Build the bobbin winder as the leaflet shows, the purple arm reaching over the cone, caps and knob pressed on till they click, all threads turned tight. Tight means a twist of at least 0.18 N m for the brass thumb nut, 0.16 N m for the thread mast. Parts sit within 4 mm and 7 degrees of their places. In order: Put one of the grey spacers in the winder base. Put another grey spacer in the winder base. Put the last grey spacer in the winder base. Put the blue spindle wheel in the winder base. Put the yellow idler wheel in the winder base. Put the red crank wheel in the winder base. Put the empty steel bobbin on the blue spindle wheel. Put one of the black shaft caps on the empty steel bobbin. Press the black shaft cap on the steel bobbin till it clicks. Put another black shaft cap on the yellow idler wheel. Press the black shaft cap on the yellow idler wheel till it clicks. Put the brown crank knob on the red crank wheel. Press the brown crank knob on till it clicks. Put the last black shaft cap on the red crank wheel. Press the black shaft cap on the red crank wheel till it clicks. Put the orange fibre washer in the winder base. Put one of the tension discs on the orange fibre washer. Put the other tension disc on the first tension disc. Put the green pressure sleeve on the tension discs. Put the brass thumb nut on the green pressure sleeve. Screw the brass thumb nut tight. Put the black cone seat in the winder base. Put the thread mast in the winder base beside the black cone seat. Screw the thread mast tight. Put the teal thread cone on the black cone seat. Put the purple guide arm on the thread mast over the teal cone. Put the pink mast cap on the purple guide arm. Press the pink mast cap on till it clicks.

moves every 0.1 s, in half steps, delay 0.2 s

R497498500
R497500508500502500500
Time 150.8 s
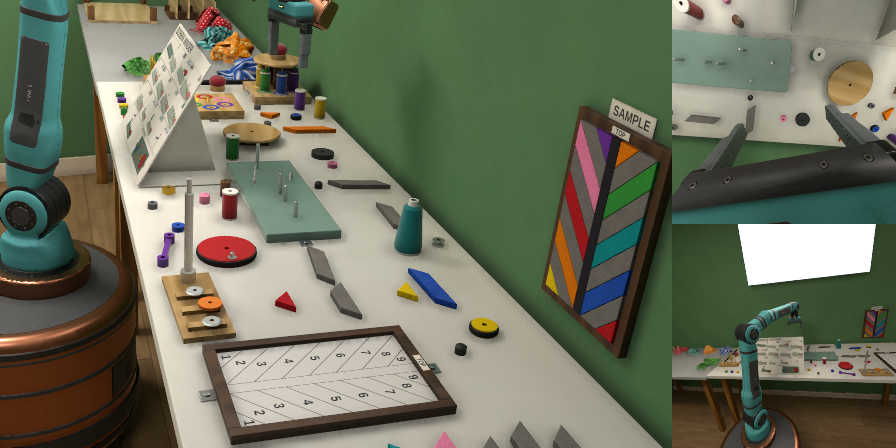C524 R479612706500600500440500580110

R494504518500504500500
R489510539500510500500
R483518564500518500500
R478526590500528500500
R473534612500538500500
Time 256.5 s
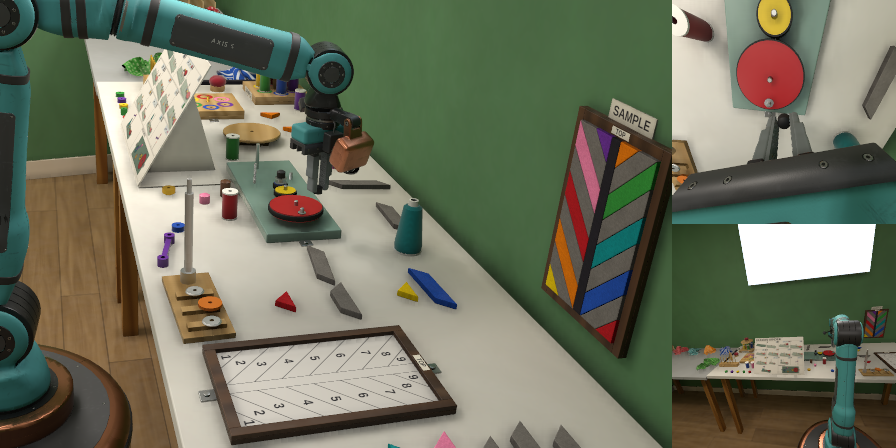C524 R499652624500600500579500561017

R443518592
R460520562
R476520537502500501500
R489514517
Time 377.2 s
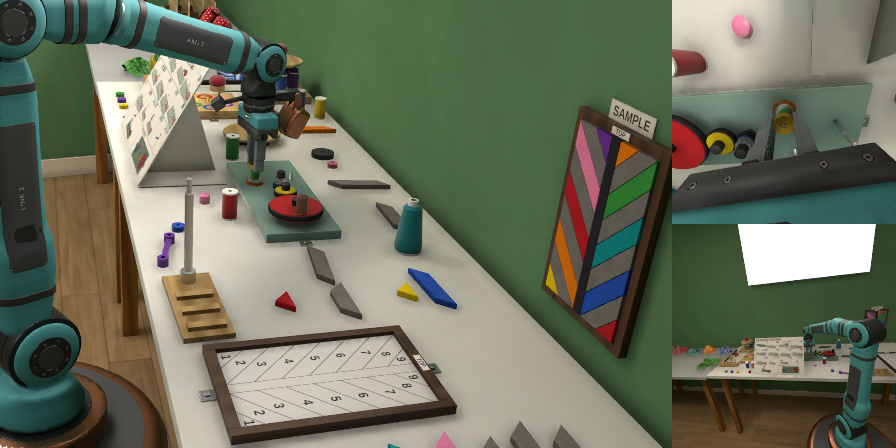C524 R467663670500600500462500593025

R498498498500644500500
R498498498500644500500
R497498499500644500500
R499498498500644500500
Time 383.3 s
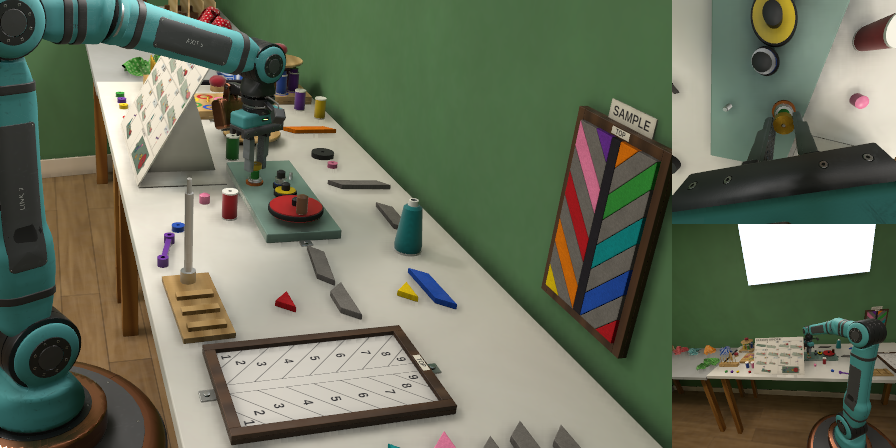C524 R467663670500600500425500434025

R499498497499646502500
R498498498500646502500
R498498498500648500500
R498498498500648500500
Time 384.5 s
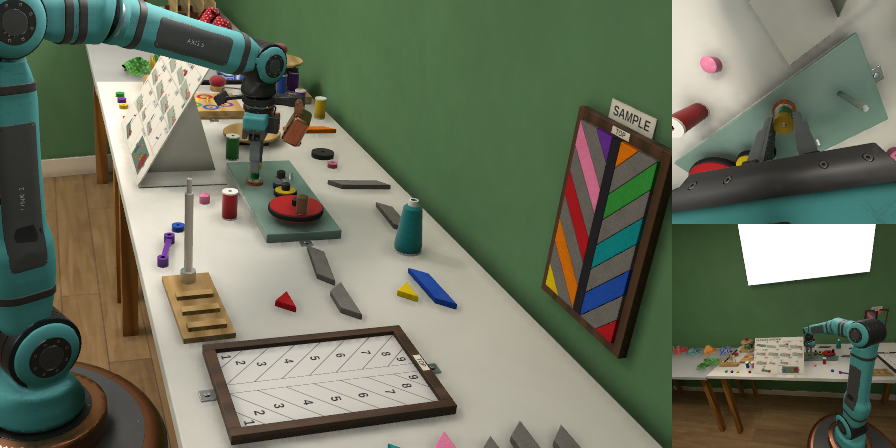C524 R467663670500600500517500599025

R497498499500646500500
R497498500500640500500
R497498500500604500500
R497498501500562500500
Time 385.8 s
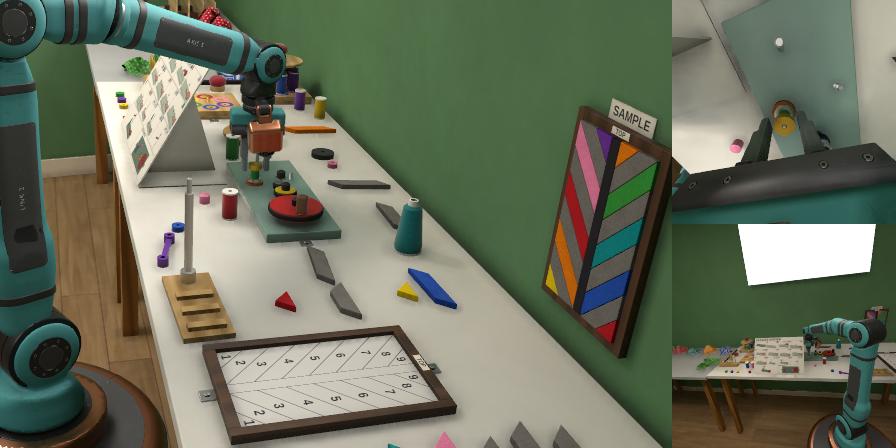C524 R467663670500600500598500522037

R498480498
R502462502500498500500
R507438514500494500500
R521426537500488500500
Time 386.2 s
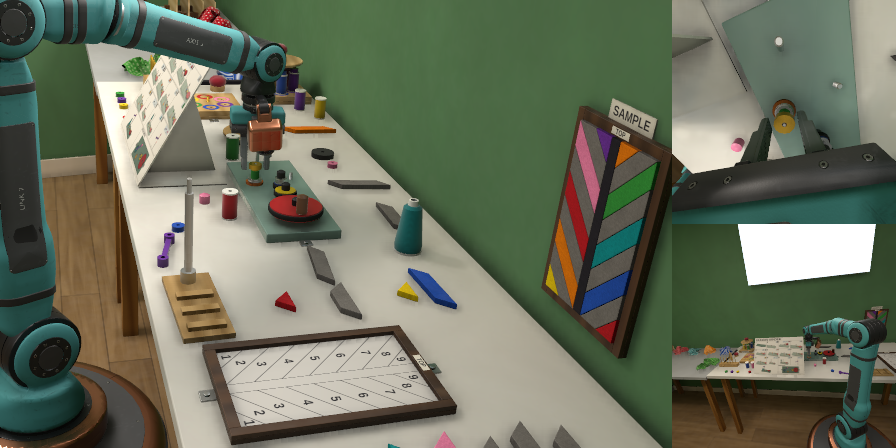C524 R467662670500600500598500521037

R537428572500480500500
R553444602500474500500
R566466624502468501500
R570486631502464501536
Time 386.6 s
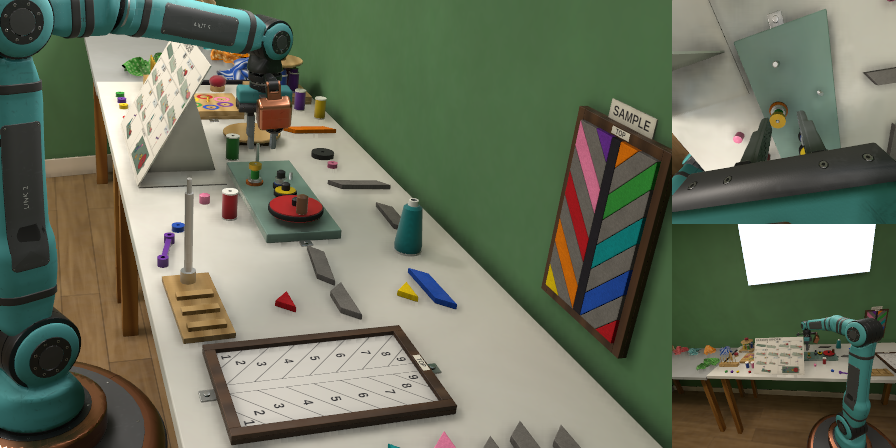C524 R471651677500600500596500528037

R570500634502462501500
R568508631500460500500
R567514631500460500500
R569520631501460498500
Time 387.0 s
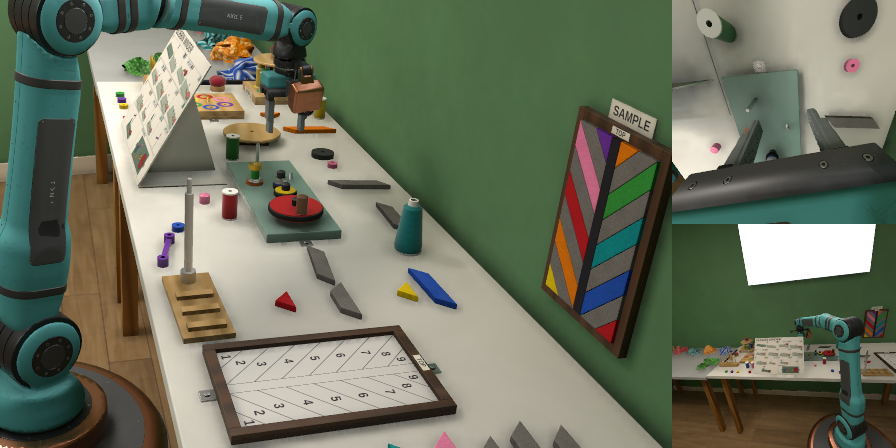C524 R482649698499600500588501547072

R569528630503462499500
R567538625503466500500
R559550615503470500500
R549558595501476499500
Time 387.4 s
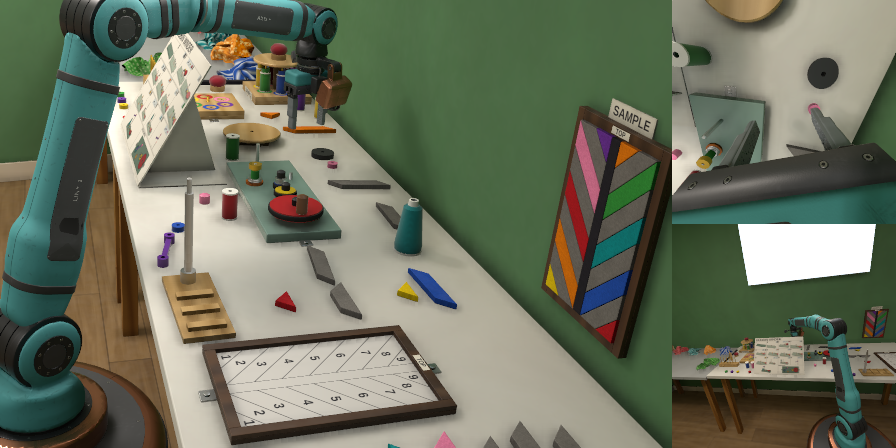C524 R493652719500600500576501565073

R535562567501484499500
R523558542501490499500
R512546519
R507530507
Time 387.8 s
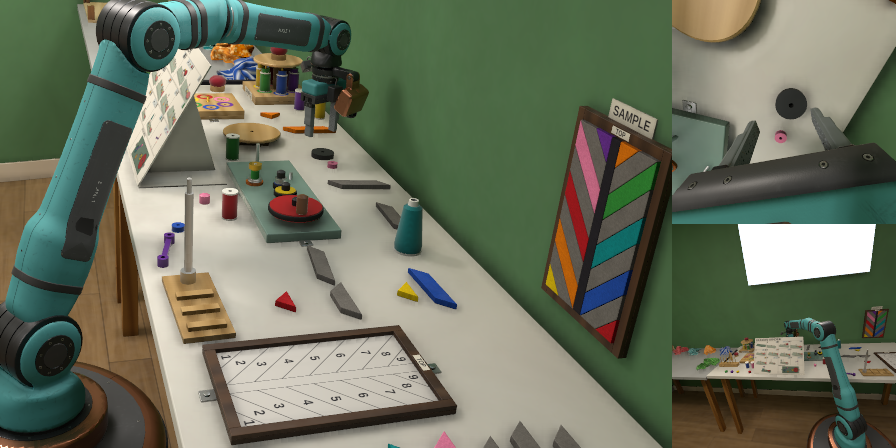C524 R501662734500600500567500575073

R501514502
hold
hold
hold
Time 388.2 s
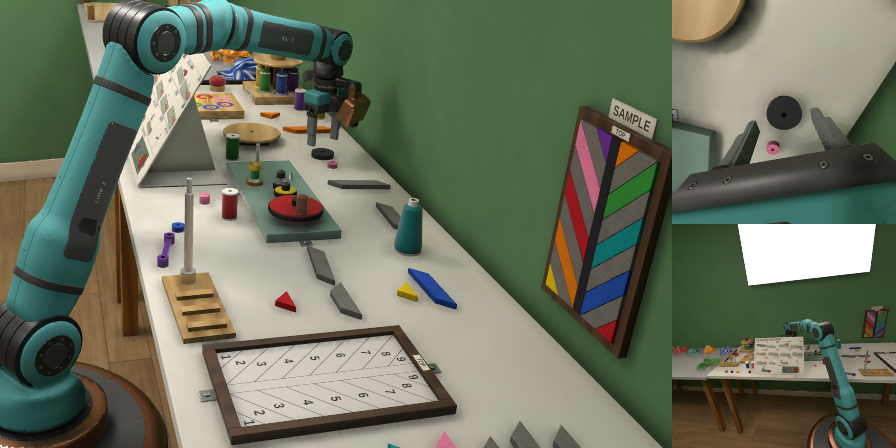C524 R502667736500600500566500575073

R502504496
R502510496
R502520493500502500500
R502526493
R502528493
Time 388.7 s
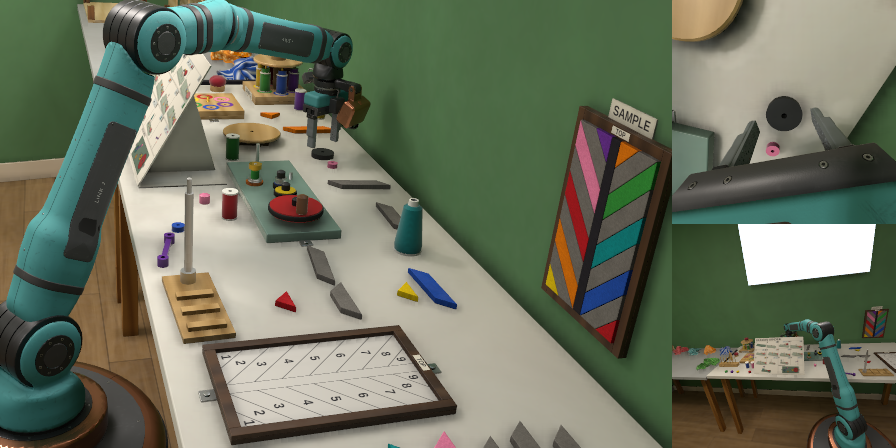C524 R502669736500600500566500575073

R502528496
R500522497
R500516497
R500508497
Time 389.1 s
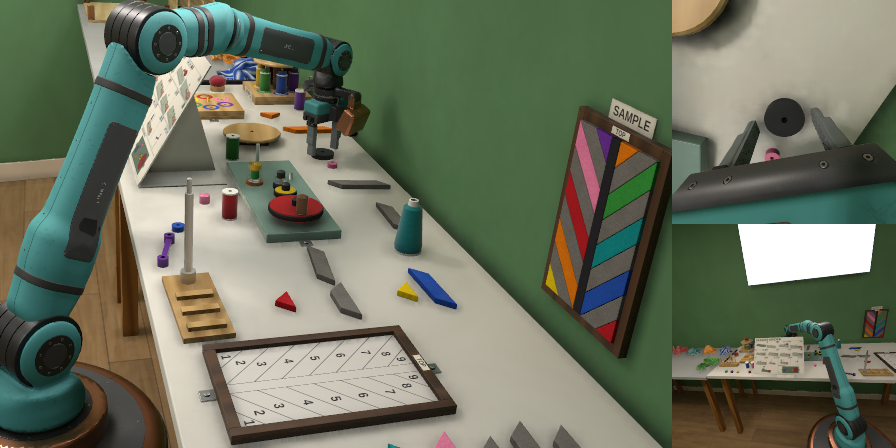C524 R503673736500600500566500575073

hold
hold
R499498499500500500460
R499498499500500500460
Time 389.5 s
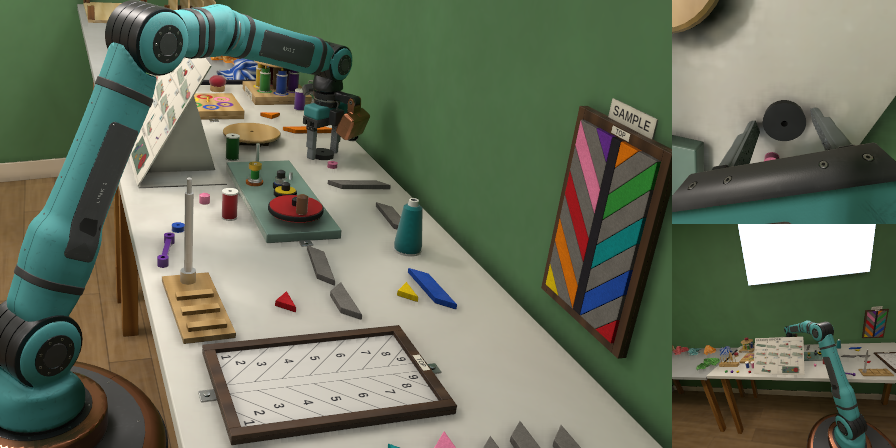C524 R503675736500600500566500575073

R499496499500500500460
R500496497500500500490
R500496497500500500490
R500498497500500500490
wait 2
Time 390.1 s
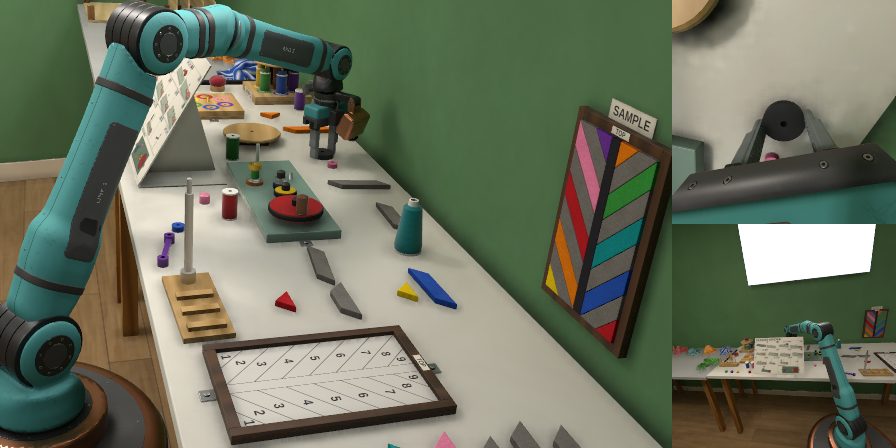C524 R503675736500600500566500575052

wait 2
R499486499
R499472499
R495448497
R486424494
R463406485
R438394478
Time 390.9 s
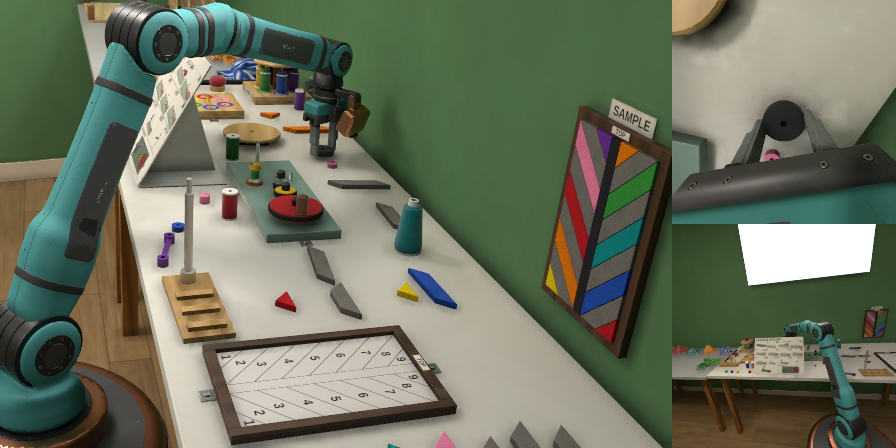C524 R503672736500600500566500575052

R418400471
R414414469
R421438471
R432460475
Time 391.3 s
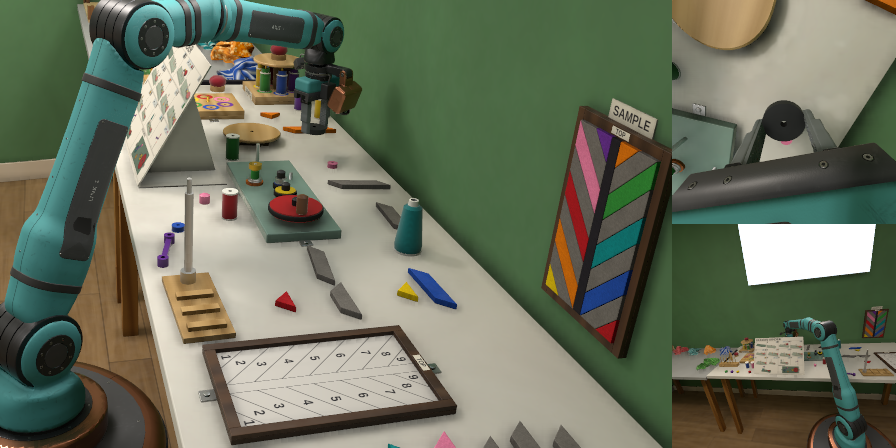C524 R495657733500600500566500575052

R452484482
R471500488
hold
R495504497
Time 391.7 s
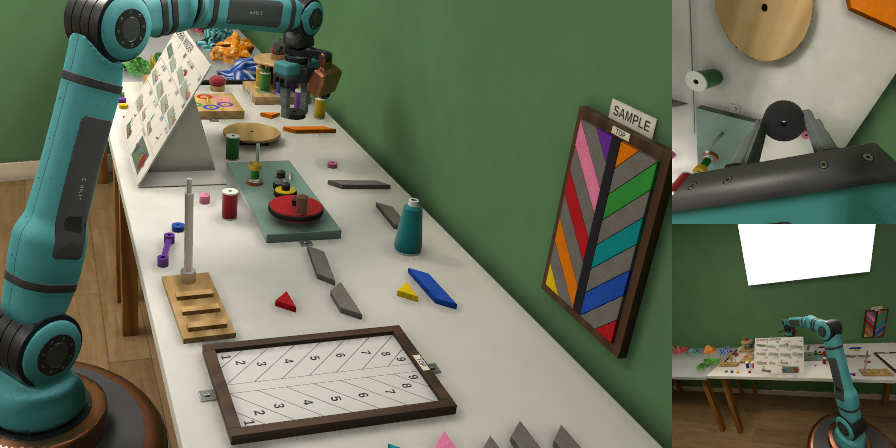C524 R483649729500600500566500575052

hold
hold
hold
R500496497
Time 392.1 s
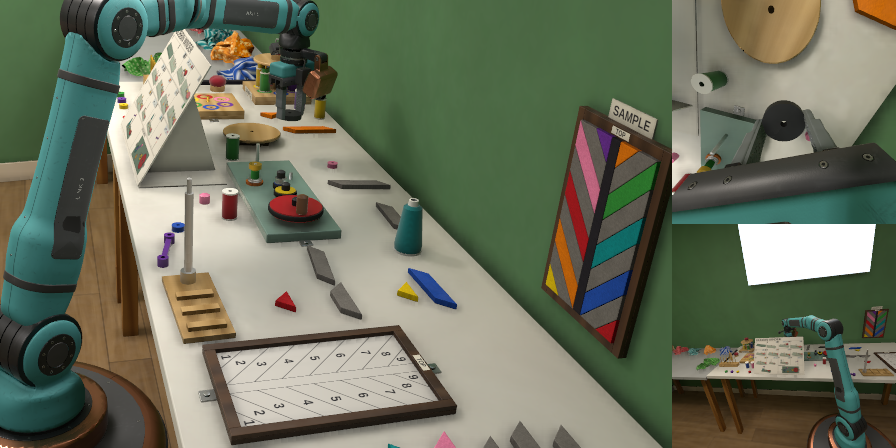C524 R481650729500600500566500575052

hold
hold
R502496496
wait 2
B499497500
B497489500
B493476500
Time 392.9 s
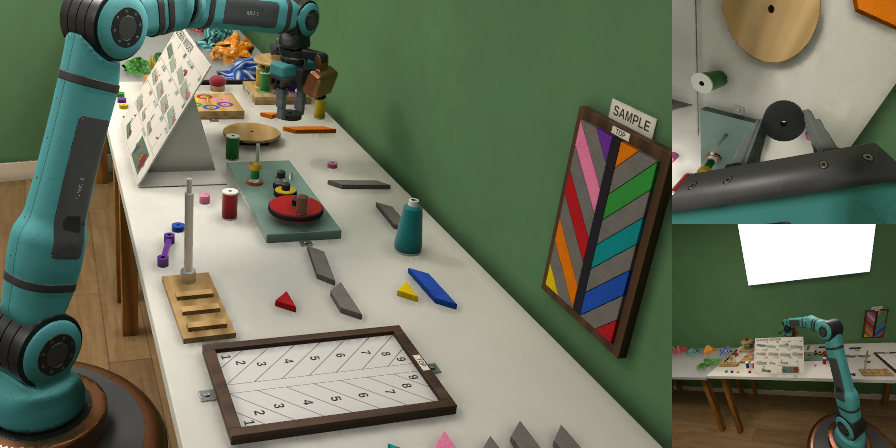C524 R482650729500600500566500575052

B489463500
B486452500
B483444500
B481438499
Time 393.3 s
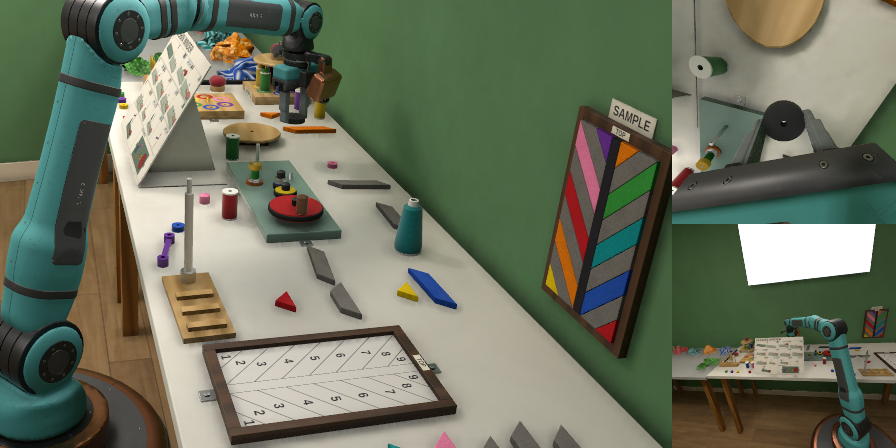C524 R485650721500600500566500575052

B480434499
B480433499
B481435500
B482440500
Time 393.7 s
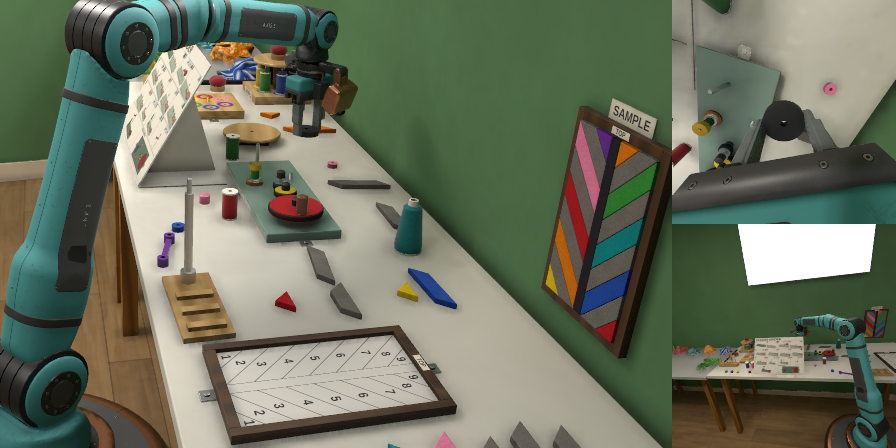C524 R494650697500600500566500575052

B485448500
B488458499
B491470499
B494482500
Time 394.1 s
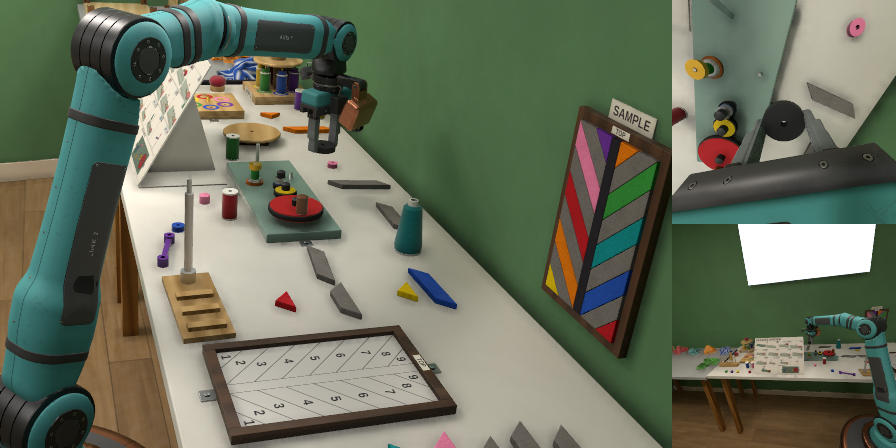C524 R503650673500600500566500575052

hold
hold
hold
hold
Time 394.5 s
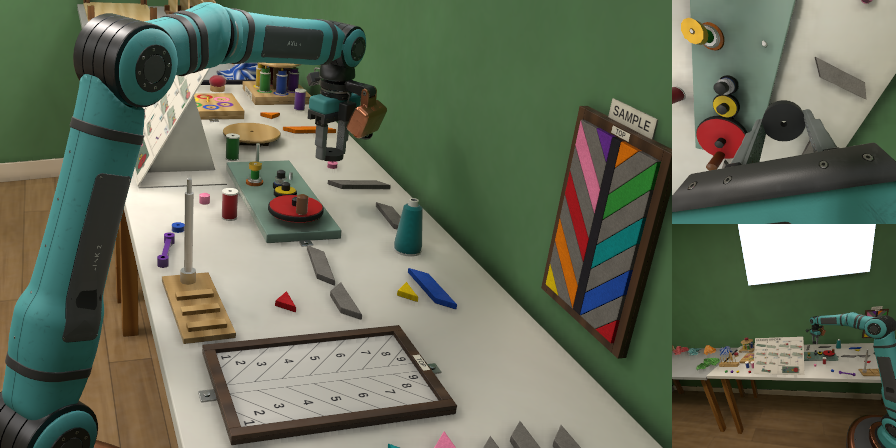C524 R506650664500600500567500575052

hold
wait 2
R488496505
R474496515500498500500
R446494532500496500500
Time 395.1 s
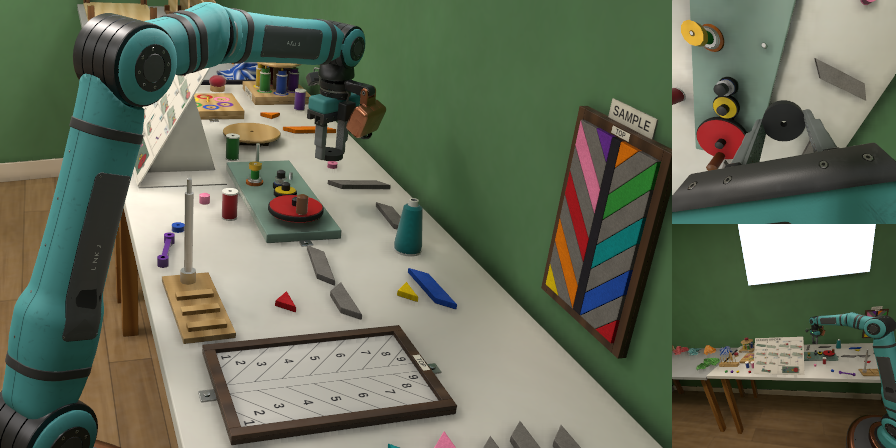C524 R506650665500600500567500575052

R419492550500492500500
R391490569500488500500
R373490583501486502500
R367494587501486502500
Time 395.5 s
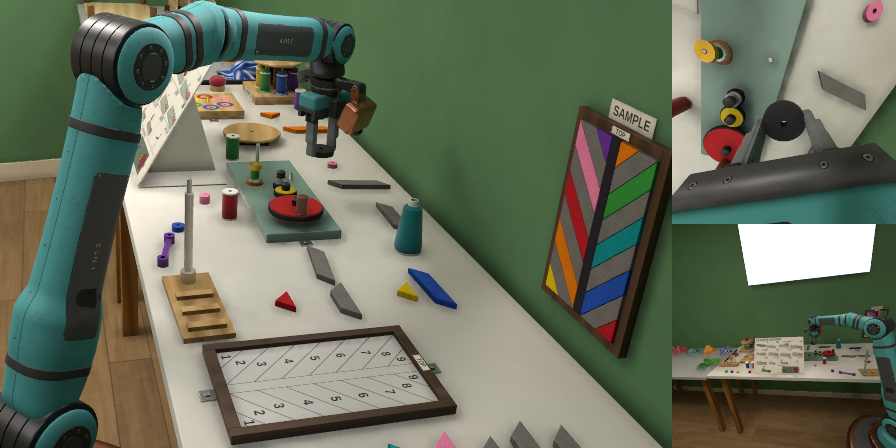C524 R500650669500600500565500576052

R372498584501486502500
R389504572503488500500
R408510557
R439514538
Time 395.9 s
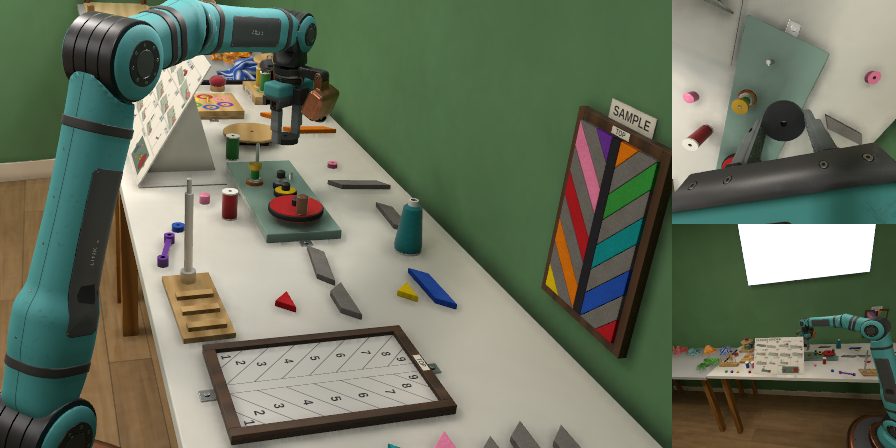C524 R479649683500600499559500581052

R463516520501498502500
R484512509
hold
R497500499
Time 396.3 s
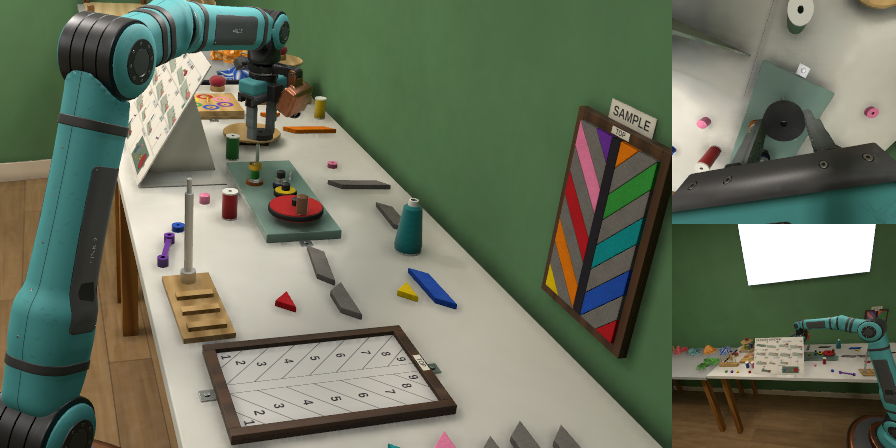C524 R467652691500600500556500583052

hold
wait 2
R501502497499500498500
R501508497
R501514497
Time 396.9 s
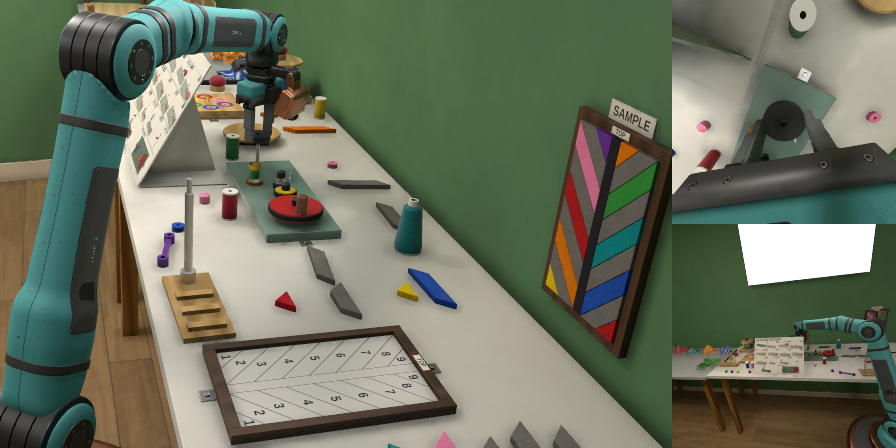C524 R466653692500600500556500583052

R501516497
R501518497
R501520497
R501530497
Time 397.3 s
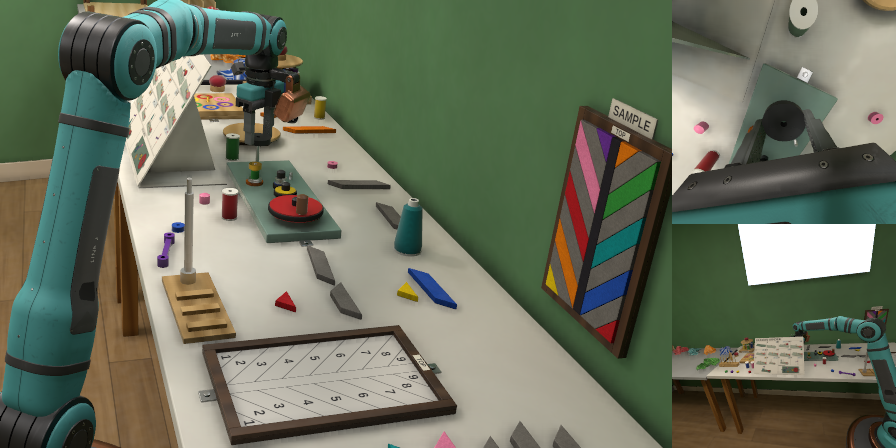C524 R466655692500600500556500583052

R499538498
R499546498
R498546497
R499542496
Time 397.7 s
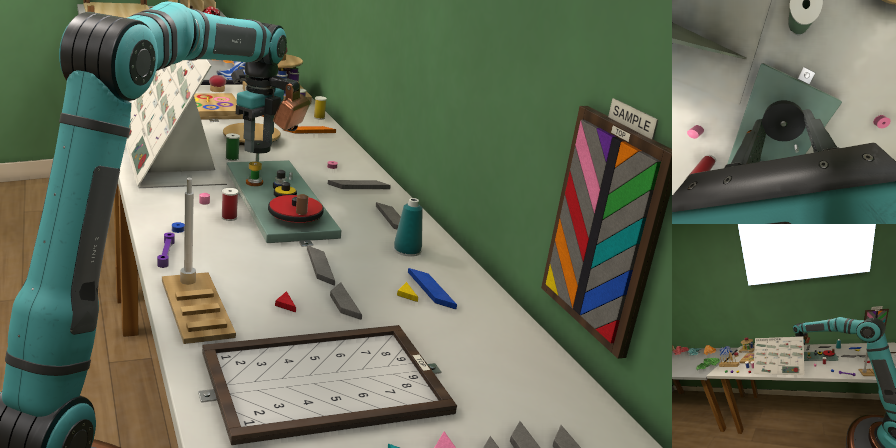C524 R466660692500600500556500583052

R501534497
R501526497
R501518497
R499510498
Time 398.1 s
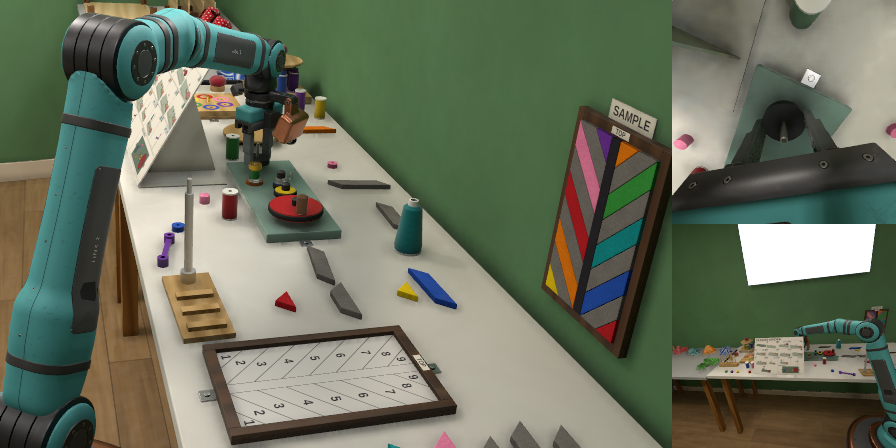C524 R466667692500600500556500583052

R499506498
hold
R501500497
hold
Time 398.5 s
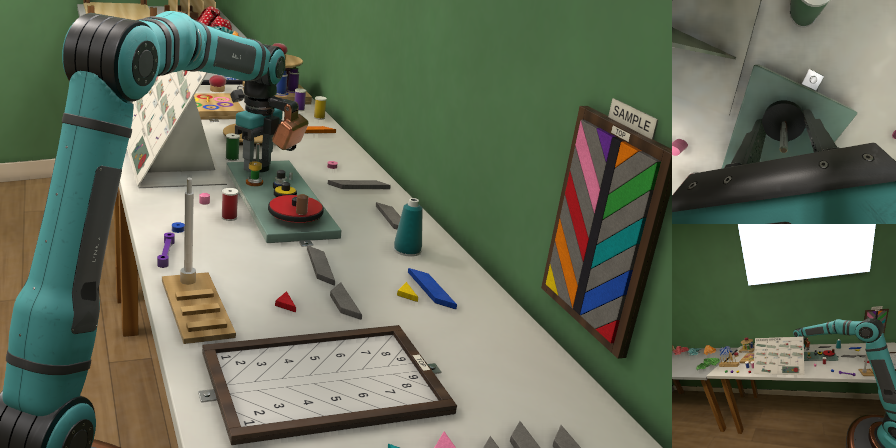C524 R466670692500600500556500583052

hold
hold
R499498498500500500512
hold
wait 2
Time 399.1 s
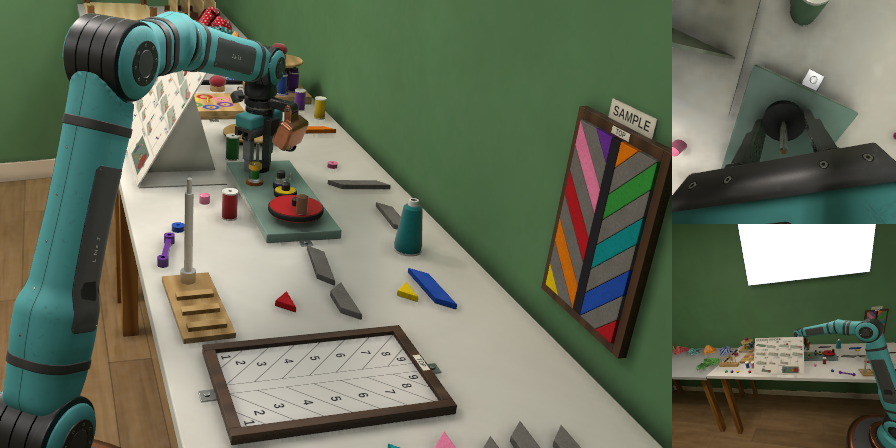C524 R466670692500600500556500583052

R501494497
R501484497
R501468497
R499436498
R499406496
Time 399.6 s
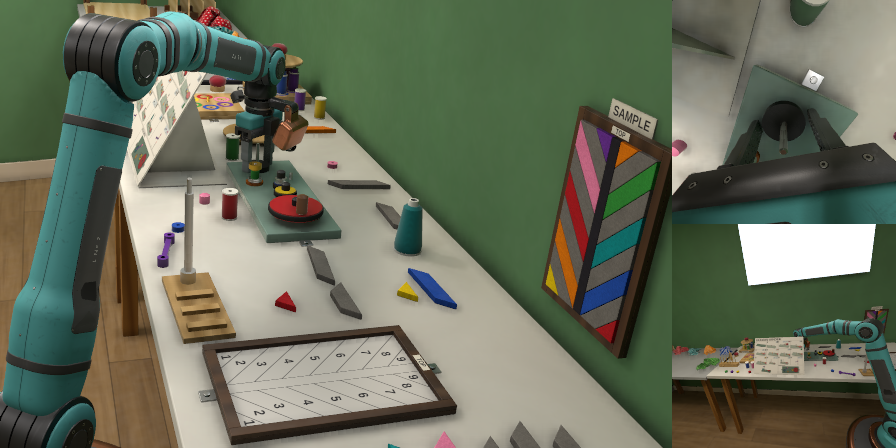C524 R466670692500600500556500583064

R497374488500492500500
R497358473500482500500
R492358445500470500500
R489372418500462500500
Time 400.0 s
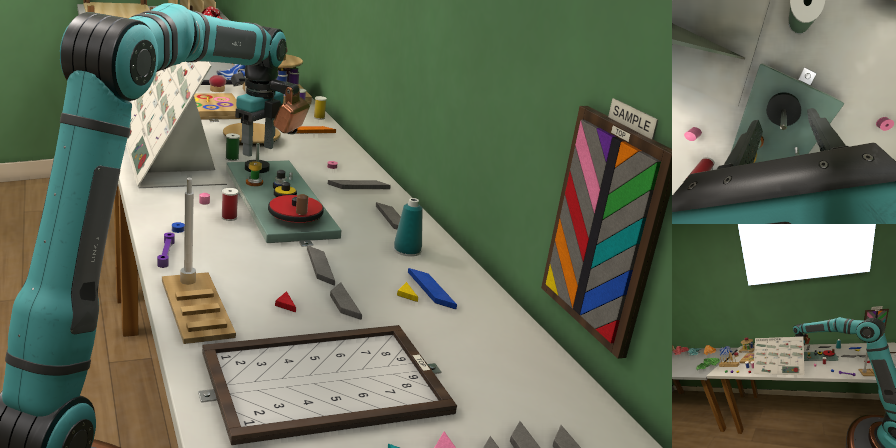C524 R466658692500600499555500583064

R486394391500456500500
R483414377500452500500
R484434368500448500500
R483446364500446500469
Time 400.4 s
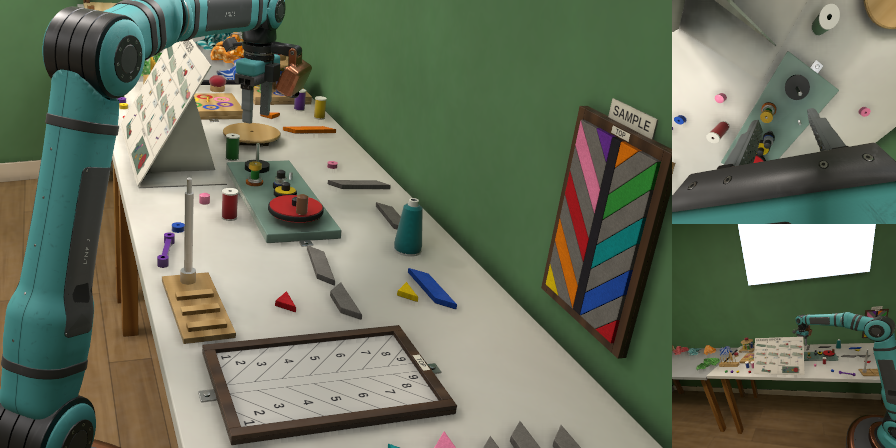C524 R465637681500600500539500592064

R482458362500444500500
R483464361500444500500
R482472361498442500500
R481476360498442500500
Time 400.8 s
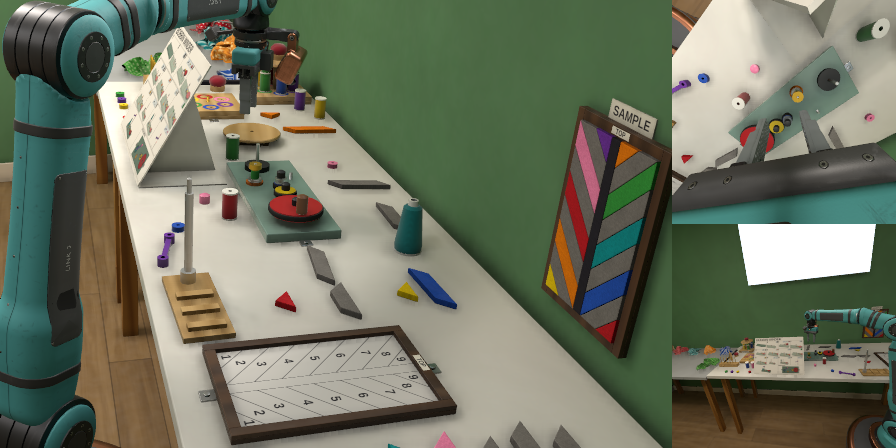C524 R462627660501600500510500599033

R480480361498440500500
R482482360500440500500
R481484360500440500500
R483486360500442500500
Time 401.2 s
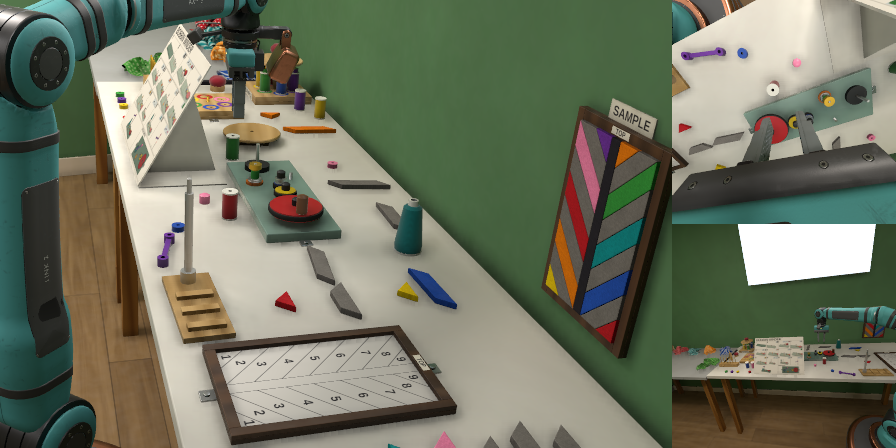C524 R459624638500600500477500597033

R481488360500442500500
R482488357500444500500
R480488355497444501500
R480486353497446500500
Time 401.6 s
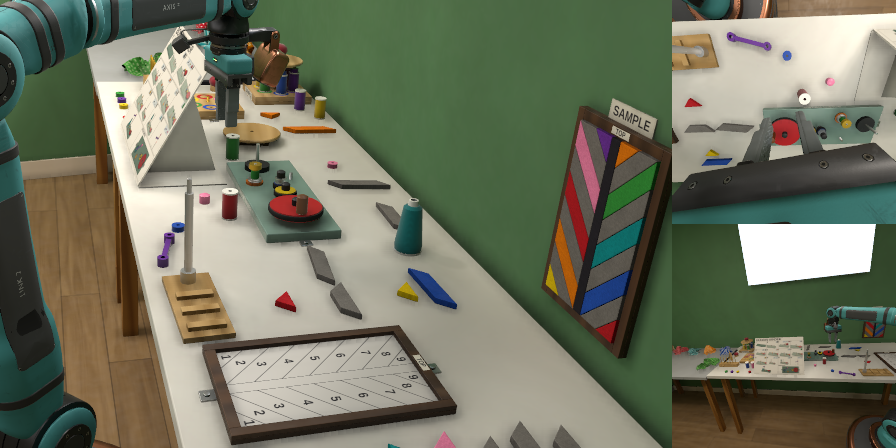C524 R457622615500600500447500585033

R479488351498450499500
R479488350500454500500
R478492353500460500500
R481496363500466500500
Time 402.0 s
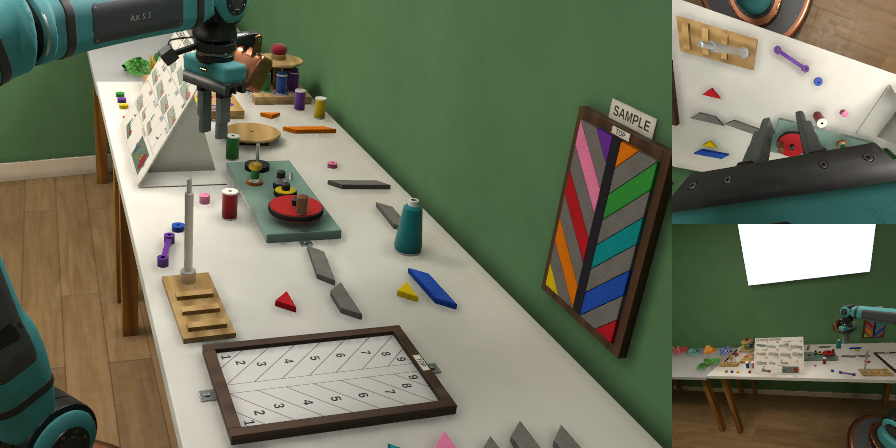C524 R454620592500600500424500564033

R483504382497476499500
R486512401497486499500
R491516432
R494518458
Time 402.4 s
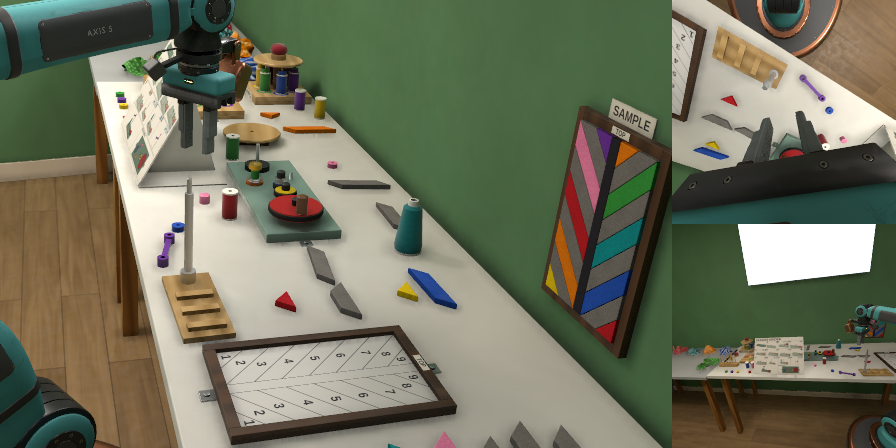C524 R450619569500600501412500547033

R499512480
hold
R501502497
hold
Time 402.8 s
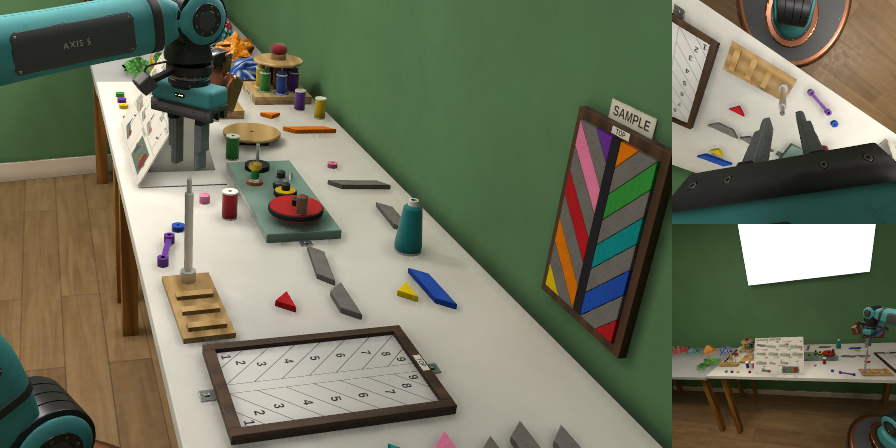C524 R449622560500600500411500545033

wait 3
R499500503
hold
hold
R498500501
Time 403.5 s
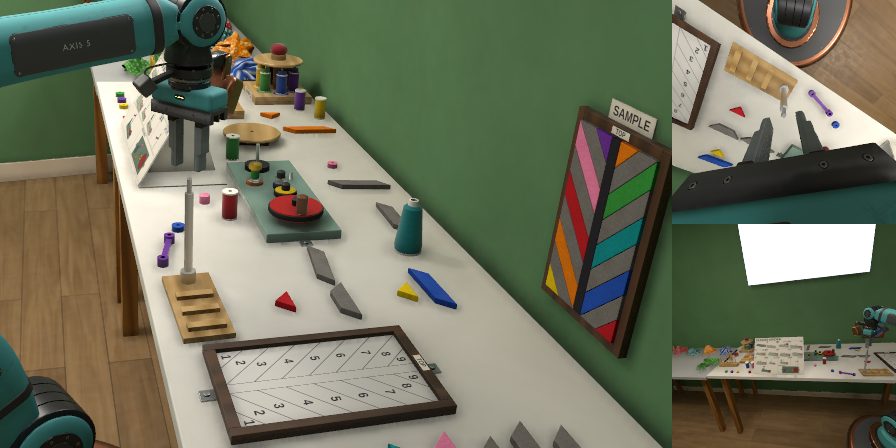C524 R449622560500600499411500545033

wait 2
R500506500
R500516500
R502528499502498499500
R502540499
